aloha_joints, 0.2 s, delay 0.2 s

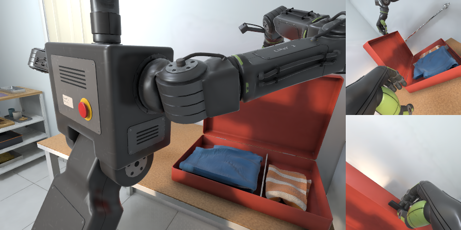R joints 112 43 -91 87 74 -58 38, 633 -177 435, 30 7 -95, 92 23 31, 2, tips 15 41 123, 20 57 125, 4 58 124, -13 58 122, -27 56 109. L joints 50 92 -73 126 145 -20 -76, 373 225 201, 26 -39 -88, -47 75 -47, 42, tips 15 -18 124, 21 -75 125, 4 -75 125, -13 -76 122, -28 -77 110. Torso joints 465. Base. Camera -253 -436 501, 73 61 -33, 65 -76 4
[0.880, 1.602, -1.266, 2.207, 2.523, -0.352, -1.319, 0.43, 0.015, -0.018, 0.124, 0.021, -0.075, 0.125, 0.004, -0.075, 0.125, -0.013, -0.076, 0.122, -0.028, -0.077, 0.110, 1.951, 0.747, -1.596, 1.525, 1.290, -1.013, 0.665, 0.02, 0.015, 0.041, 0.123, 0.020, 0.057, 0.125, 0.004, 0.058, 0.124, -0.013, 0.058, 0.122, -0.027, 0.056, 0.109, 0.465, 0.000, 0.000, 0.000]

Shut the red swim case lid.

[0.879, 1.601, -1.267, 2.205, 2.525, -0.352, -1.323, 0.44, 0.015, -0.019, 0.125, 0.021, -0.075, 0.125, 0.004, -0.075, 0.125, -0.012, -0.075, 0.122, -0.028, -0.077, 0.110, 1.953, 0.937, -1.611, 1.853, 1.086, -0.959, 0.886, 0.00, 0.017, 0.052, 0.119, 0.020, 0.050, 0.122, 0.004, 0.057, 0.124, -0.012, 0.054, 0.120, -0.027, 0.057, 0.109, 0.465, 0.000, 0.000, 0.000]
